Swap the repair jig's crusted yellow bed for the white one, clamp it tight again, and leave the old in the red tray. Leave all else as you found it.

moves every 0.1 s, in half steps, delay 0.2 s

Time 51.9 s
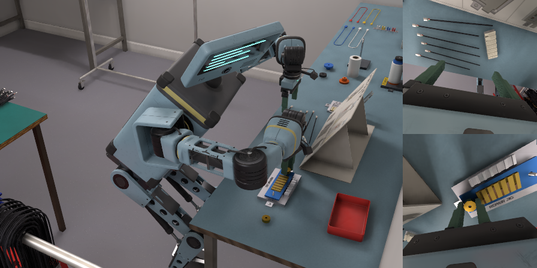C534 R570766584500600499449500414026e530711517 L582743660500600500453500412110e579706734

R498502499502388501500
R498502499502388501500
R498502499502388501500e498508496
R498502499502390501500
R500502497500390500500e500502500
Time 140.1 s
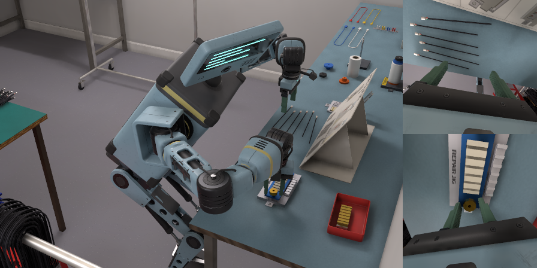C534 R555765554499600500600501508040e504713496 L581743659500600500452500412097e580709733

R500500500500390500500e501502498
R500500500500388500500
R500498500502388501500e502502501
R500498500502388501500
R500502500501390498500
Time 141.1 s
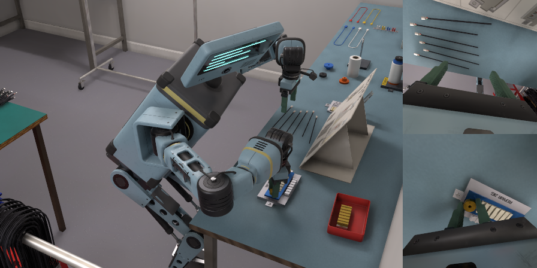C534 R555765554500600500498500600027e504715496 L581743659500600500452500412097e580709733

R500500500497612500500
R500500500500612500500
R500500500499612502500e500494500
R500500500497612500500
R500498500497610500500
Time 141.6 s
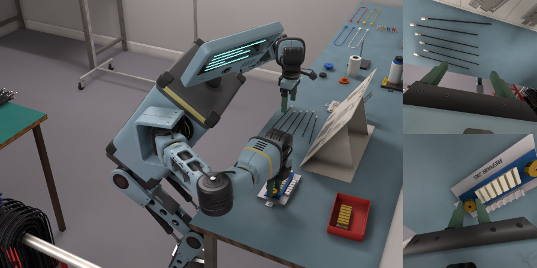C534 R555765554500600500587500550027e504714496 L581743659500600500452500412097e580709733

R500498500499614502500e500494500
R500498500500614500500
R500498500499612502500e498490499
R500498500499612502500
R500498500499612502500
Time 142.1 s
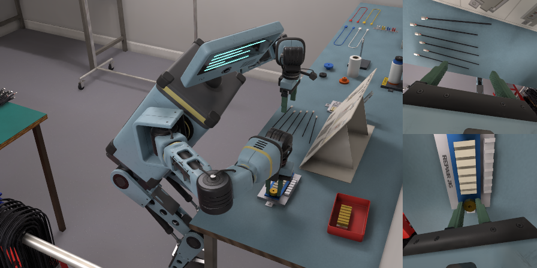C534 R555765554500600500585500448027e504712496 L581743659499600500452500412097e580709733

R500498500500612500500e500490503
R500498500498612499500
R500498500497610500500
R500498500499610502500e500494500
R500498500500612500500
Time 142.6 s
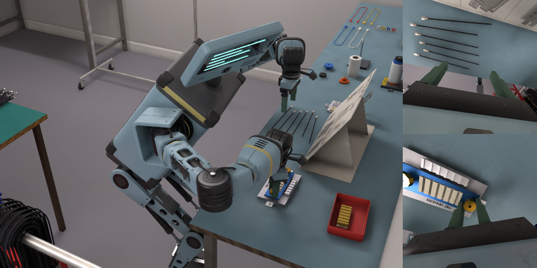C534 R555765554500600500495500400027e504711496 L581743659500600500452500412097e580709733

R500498500497612500500
R500498500497610500500e500488500
R500498500497612500500
R500498500499612502500
R500498500500612500500e497490500
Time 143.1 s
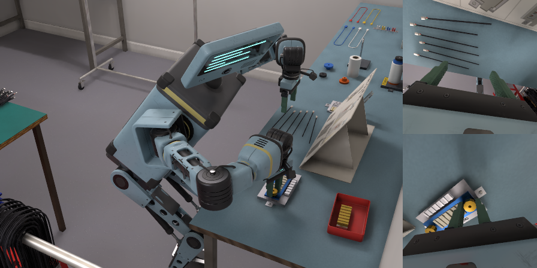C534 R555766554500600500410500456027e504709496 L581743659499600500452500412097e581710733

R500498500499610502500
R500498500499582502500
R500498500500536500500
R500498500500508500500
hold
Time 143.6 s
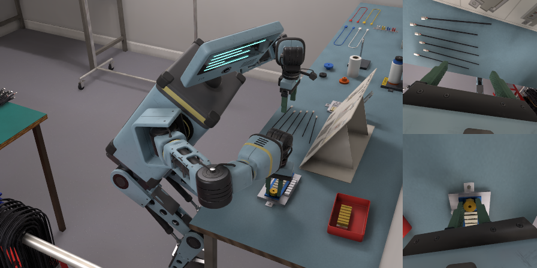C534 R555766554500600500406500533027e503708496 L581743659499600500452500412097e580709733

R500498500500500500513
R500498500500470500500
R500498500500424500500e502500501
R500498500500396500500
R500498500500388500500
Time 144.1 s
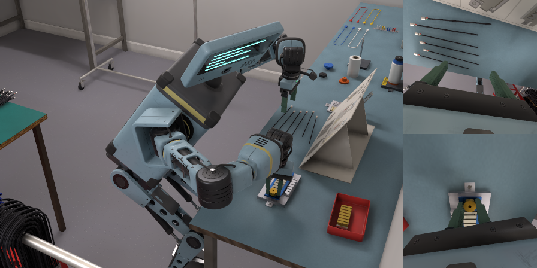C534 R555766554500600500400500507027e504708496 L581743659500600500452500412097e580709733

R500498500502390501500e502500501
R500500500502388501500
R500500500501390498500
R500502500501388498500
R498500499500388500500e502502501
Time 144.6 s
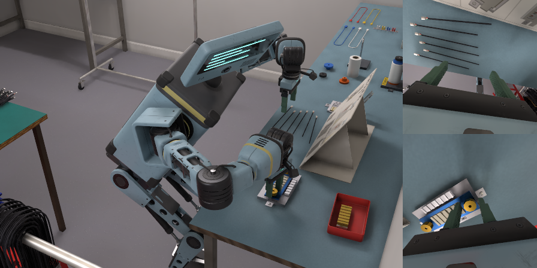C534 R555765554500600500445500416040e504710496 L581743659500600500452500412097e580709733

R500500500500388500500
R500500500502390501500
R500500500502388501500e503504502
R500500500500388500500
R500500500500388500500
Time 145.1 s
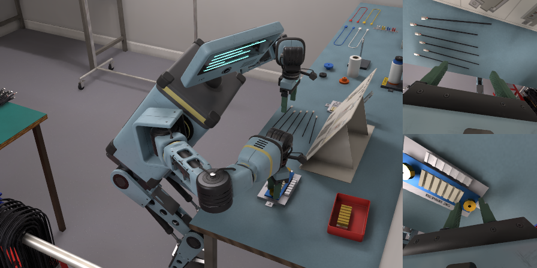C534 R555765554499600500547500412040e504711496 L581743659500600500452500412097e580709733

R500502500500390500500e502502501
R500500500501390498500
R500500500503390500500
R500500500502390501500e502502501
R500500500500388500500
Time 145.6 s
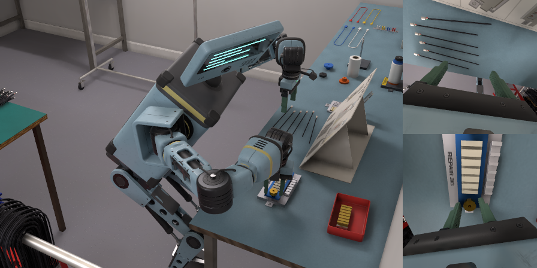C534 R555765554500600500600500499040e504713496 L581743659500600500452500412097e580709733

R500500500501388498500
R500500500500388500500
R500500500500390500500e503498502
R500500500502388501500
R498500499503388500500
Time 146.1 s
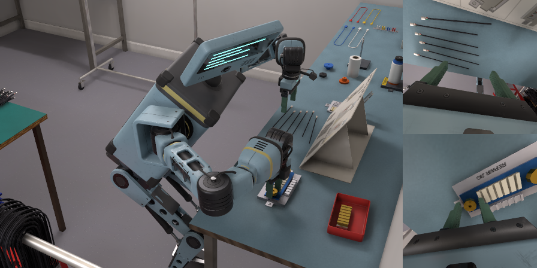C534 R555765554500600499549501587040e504714496 L581743659499600500452500412097e580709733

R498500499503390500500
R500500500500432500460
R502500501498520499500e503490502
R502500501498588499500
R501500498500610500500
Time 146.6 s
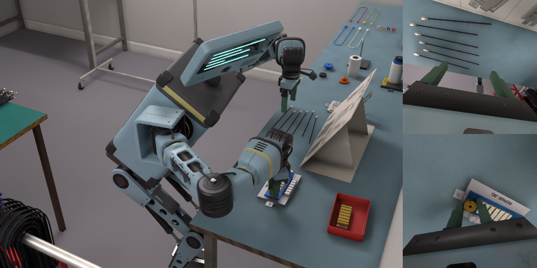C534 R555765554500600499490501599027e504715496 L581743659500600500452500412097e580709733

R501500498500614500500e498496499
R501500498497612500500
R501500498497614500500
R501500498497612500500e498490499
R501500498497612500500
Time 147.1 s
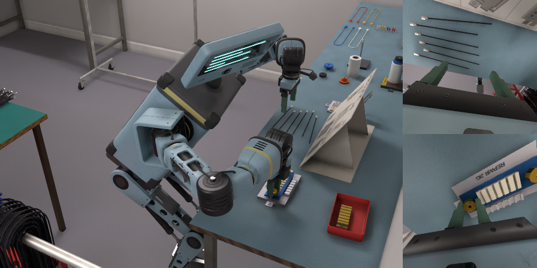C534 R555765554500600500582500557026e504714495 L581743659500600500452500412097e581710733

R501500498497612500500
R500500497499612502500e500490503
R500500497499612502500
R500498497499612502500
R500498497499612502500
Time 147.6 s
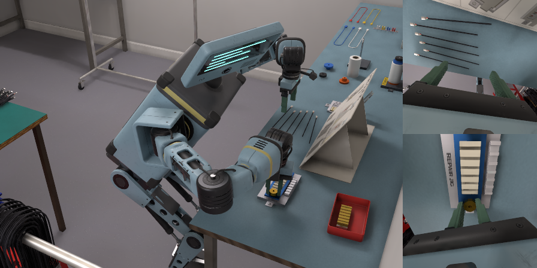C534 R555765554500600500590500456026e504712496 L581743659500600500452500412097e580709733

R498498499499610502500e500492500
R498498499499614502500
R498498499499612502500
R498498499499612502500e499486502
R498498499497610500500
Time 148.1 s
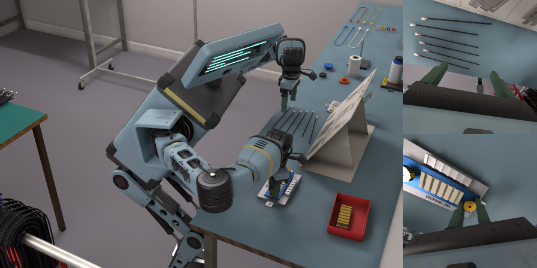C534 R555765554500600500504500400026e504712496 L582743659499600500452500412097e581710733

R498498499497612500500
R500498500499612502500
R500498500499612502500e500492500
R500498500499612502500
R500498500499612502500e502486504
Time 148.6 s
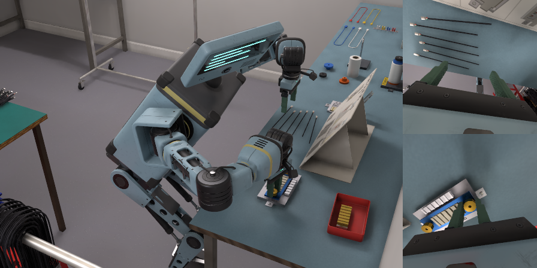C534 R555766554500600500414500448026e503709496 L581743659500600500452500412097e580709733

R500498500499612502500
R500498500499598502500
R500498500499554502500
hold
hold
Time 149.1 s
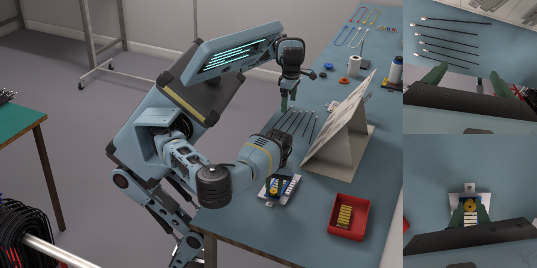C534 R555766554500600500406500533026e503708496 L581743659499600500452500412097e580709733

R500498500500454500514
R500498500500406500500e503500502
R500498500502388501500
R500500500502388501500
R500502500500390500500e500506497
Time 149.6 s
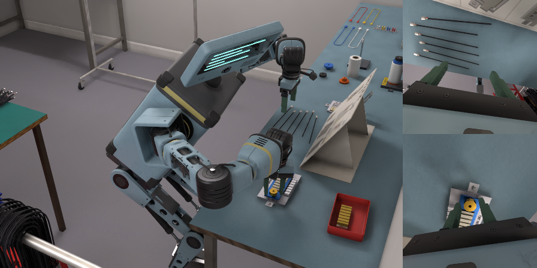C534 R555765554500600500403500477040e504708496 L581743659499600500452500412097e580709733

R500500500500388500500
R500498500502388501500e502504501
R500500500502390501500
R500502500500390500500
R500502500500388500500e502502501
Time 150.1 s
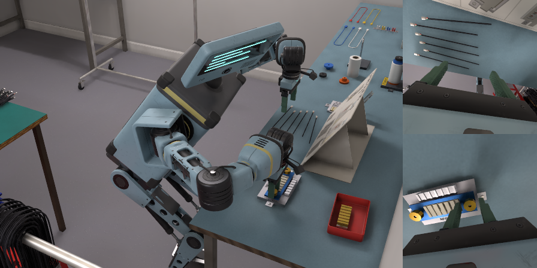C534 R555765554500600500472500404040e504710496 L581742659500600500452500412097e580709733

R500500500503388500500
R499502502503390500500
R498502499500388500500
R500500500500390500500e503498502
R500500500500390500500
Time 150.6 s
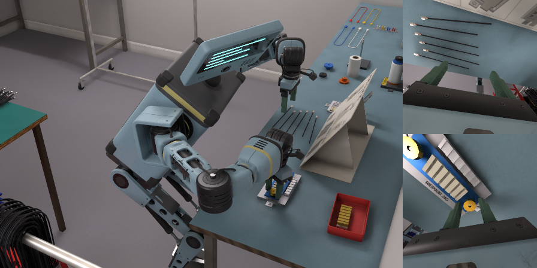C534 R555765554500600500572500430040e504713496 L581743659499600500452500412097e580709733

R500498500501390498500
R500500500502388501500
R500500500500388500500e503500502
R500500500501388498500
R500500500503388500500
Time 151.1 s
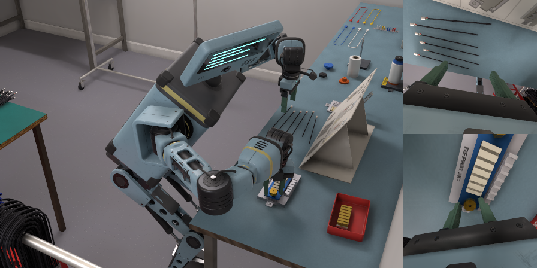C534 R555765554500600499596501529040e504713496 L581743659500600500452500412097e580709733

R500500500502390501500e503502502
R500500500500390500500
R500500500501388498500
R498500499500388500500e502502501
R500500500500394500460
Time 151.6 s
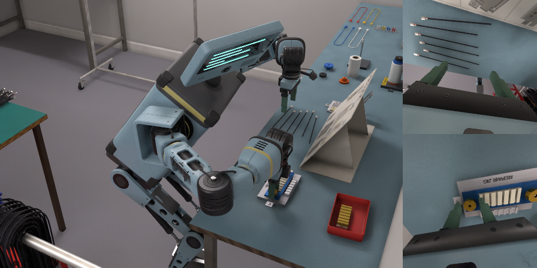C534 R555765554500600500521500598040e504715496 L581743659500600500452500412097e580709733

R502500501500466500500
R500500500500554500500
R500500500500600500500e498494499
R500500500500612500500
R501500498498612499500
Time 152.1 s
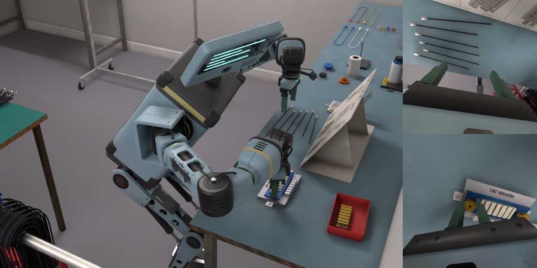C534 R555765554500600500519501598027e504715496 L581743659500600500452500412097e580709733

R501500498497612500500e500492500
R501500498497612500500
R501500498497612500500
R501500498499612502500e498494499
R501500498499610502500
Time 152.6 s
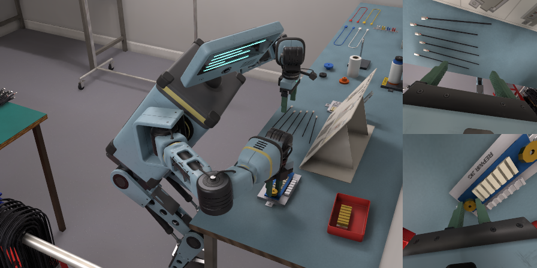C534 R555765554500600500595500530027e504714496 L581743659500600500452500412097e580709733

R501498498499612502500
R500498497499614502500e502490504
R498498499499614502500
R498498499499610502500
R500498500499610502500e502490501
